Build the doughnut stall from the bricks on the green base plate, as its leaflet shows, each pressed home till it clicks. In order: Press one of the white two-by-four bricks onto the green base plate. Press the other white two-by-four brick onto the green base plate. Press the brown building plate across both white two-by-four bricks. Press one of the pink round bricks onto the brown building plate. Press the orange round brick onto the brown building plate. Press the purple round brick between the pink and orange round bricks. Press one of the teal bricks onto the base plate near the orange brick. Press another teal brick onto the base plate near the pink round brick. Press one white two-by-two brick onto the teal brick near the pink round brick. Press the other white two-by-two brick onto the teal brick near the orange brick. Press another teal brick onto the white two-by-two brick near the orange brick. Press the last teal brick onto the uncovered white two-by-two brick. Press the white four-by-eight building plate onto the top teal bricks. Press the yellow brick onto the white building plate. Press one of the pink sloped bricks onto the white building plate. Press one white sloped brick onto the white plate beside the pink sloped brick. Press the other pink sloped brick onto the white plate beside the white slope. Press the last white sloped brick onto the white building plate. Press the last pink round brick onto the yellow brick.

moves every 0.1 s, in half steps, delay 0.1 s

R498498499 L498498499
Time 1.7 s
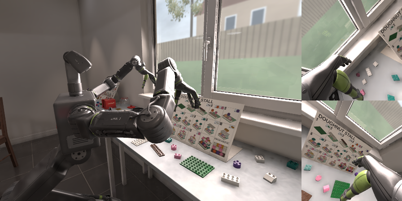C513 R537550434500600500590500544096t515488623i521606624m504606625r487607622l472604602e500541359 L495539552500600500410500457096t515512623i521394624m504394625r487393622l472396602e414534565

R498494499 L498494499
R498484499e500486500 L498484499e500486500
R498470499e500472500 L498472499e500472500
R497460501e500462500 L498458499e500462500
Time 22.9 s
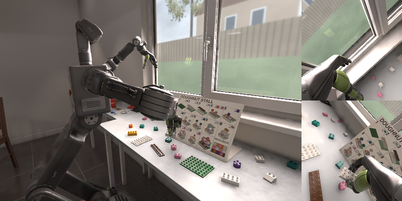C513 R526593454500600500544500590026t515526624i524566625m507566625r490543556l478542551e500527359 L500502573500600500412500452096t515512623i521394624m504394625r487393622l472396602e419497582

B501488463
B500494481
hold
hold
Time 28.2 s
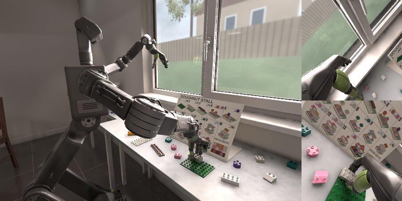C513 R551609424500600500575500566026t515525624i524566625m507566624r490543556l478542551e494533348 L516503557500600500407500463096t515512623i521394624m504394625r487393622l472396602e436497576

R498490501
R496492501
Re504492501
hold
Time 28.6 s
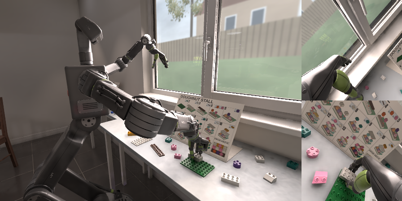C513 R551608424500600500575500566026t515525624i524566625m507566624r490543556l478542551e494532348 L515502557500600500407500463096t515512623i521394624m504394625r487393622l472396602e436497576

hold
hold
hold
R498496499501500498500
R500494500
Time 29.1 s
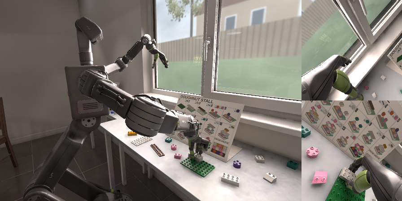C513 R551608424500600500575500567026t515525624i524566625m507566624r490543556l478542551e494531348 L515502557500600500407500463096t515512623i521394624m504394625r487393622l472396602e436497576

R500498500501500498500
R499502502
R499502504
R501498504
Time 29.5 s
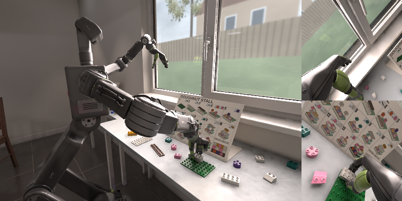C513 R551609425501600501575499567026t515525624i524566625m507566624r490543556l478542551e494532348 L515502557500600500407500463096t515512623i521394624m504394625r487393622l472396602e436497576

R497498503
R491498502
R491498495
R496496491
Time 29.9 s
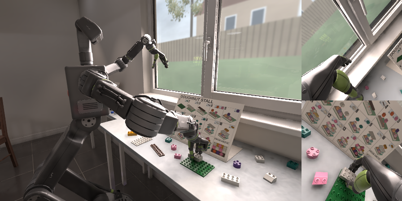C513 R551609425501600501575499567026t515525624i524566625m507566624r490543556l478542551e494532348 L515502557500600500407500463096t515512623i521394624m504394625r487393622l472396602e436497576

R502496492
R507498498
R502506501
R493514502499500502500
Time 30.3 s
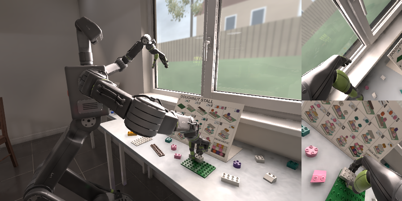C513 R552609424501600501575499566026t515525624i524566625m507566624r490543556l478542551e494532348 L515502557500600500407500463096t515512623i521394624m504394625r487393622l472396602e436497576

R492518500
R490522497499500504500
R490526497
R490528497
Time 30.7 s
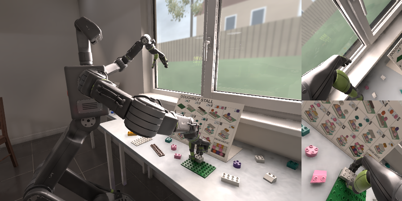C513 R551610424501600501575499566025t515525624i524566625m507565624r490543556l478542551e494532348 L515502557500600500407500463096t515512623i521394624m504394625r487393622l472396602e436497576

R491524495
hold
hold
R494510498t501517496i499492498m499493498
R498500499498500501500t500501500i500500501m500499500
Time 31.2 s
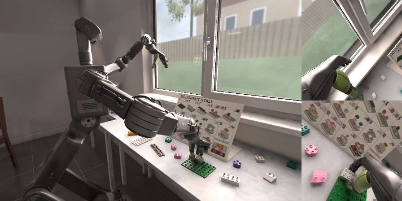C513 R551610424500600501575499566026t515525624i524566625m507566624r490543556l478542551e494532349 L515502557500600500407500463096t515512623i521394624m504394625r487393622l472396602e436497575

R498498501t500498500i500502500m500502500
R498494499t500497500i500504500m500504500
R496478499t500495499i500507499m500507500r500499502l500499501
R499458498t500499500i500503500m500503500
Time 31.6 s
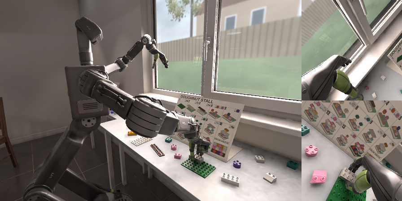C513 R552609424500600500575500566034t515521624i524570625m507570624r490543556l478542551e494532348 L516502557500600500407500463096t515512623i521394624m504394625r487393622l472396602e436497576

R511444482501494498500t500496500i500506500m500506500r500498506l501498505
R525444461500488500500m500504501r500499504l501499503
R540464438499482502500
R550486423499476502500i500502500r500500502l501498503
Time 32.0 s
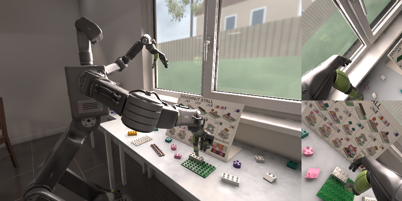C513 R555599418500600500571500571042t515518624i524575625m507575625r490541561l478540555e492528346 L515502557500600500407500463096t515512623i521394624m504394625r487393622l472396602e436497576

R557496414500474500500m499501500
R557498414501472498500r500500502
R556502418500472500500r500500502l500500502
R553506421500474500500r500500502
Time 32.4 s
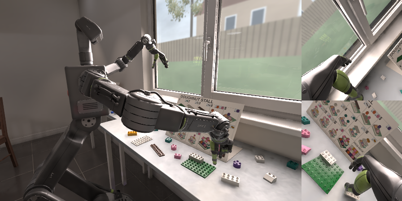C513 R570599397499600500554500584044t515517624i524576625m506576625r490541563l479538558e493529347 L515502557500600500407500463096t515512623i521394624m504394625r487393622l472396602e436497576

R539518442501480498500r500500502
R523528463499486498500r500500502l500501501
R509524482
R502512494r500499501
